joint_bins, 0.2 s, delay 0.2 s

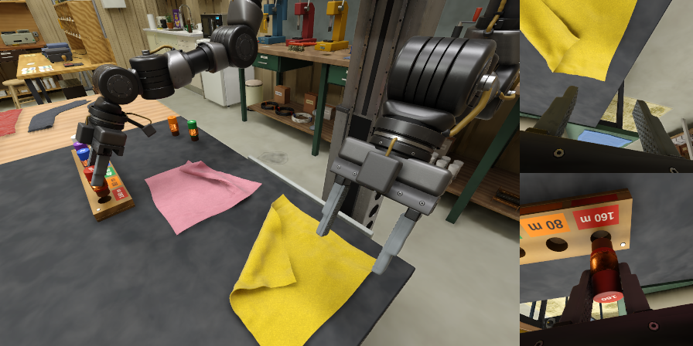R joints 26 -5 -5 62 3 -58 -6, 677 -178 890, 51 7 -86, -14 99 -1, 29. L joints -11 0 5 120 2 -80 0, 432 299 946, 49 6 -87, -11 99 0, 66. Torso joints 945. Base. Camera 635 387 1189, -48 -66 -57, -80 60 -2

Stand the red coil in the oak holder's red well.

128 128 128 127 128 128 128 59 128 128 129 127 128 128 128 152 128 128 128 128
